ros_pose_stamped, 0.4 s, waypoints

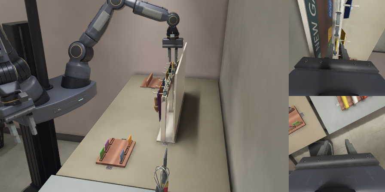R 366 -369 222, 25 0 -97, 1 -100 0, 54. L 473 504 307, 3 2 -100, -93 -37 -4, 22. Base. Camera 1155 -795 717, -51 76 -40, 83 56 0
right_pose: {position: {x: 0.3658, y: -0.3691, z: 0.2224}, orientation: {x: 0.992, y: 0.005, z: 0.128, w: 0.001}}
right_gripper: {position: 0.0540}
left_pose: {position: {x: 0.4734, y: 0.5039, z: 0.3074}, orientation: {x: -0.828, y: 0.560, z: -0.008, w: 0.017}}
left_gripper: {position: 0.0219}
base: {forward: 0.0000, left: 0.0000, turn_left: 0.000}

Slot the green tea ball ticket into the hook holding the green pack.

right_pose: {position: {x: 0.3660, y: -0.3694, z: 0.2222}, orientation: {x: 0.992, y: 0.005, z: 0.128, w: 0.000}}
left_pose: {position: {x: 0.4789, y: 0.4286, z: 0.3232}, orientation: {x: -0.828, y: 0.560, z: -0.008, w: 0.016}}
base: {forward: 0.0000, left: -0.0001, turn_left: 0.000}
